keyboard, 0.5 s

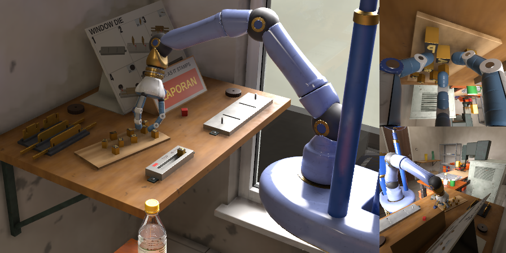R -127 874 1718, -20 86 -46, 61 -26 -75, 30, tips 0 -24 146, 20 12 146, -19 12 147. Base. Camera 911, 1 45 89, 100 -2 0

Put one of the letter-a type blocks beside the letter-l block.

> x10 thumb 0 5 0 index -5 -3 0 middle 4 -3 0
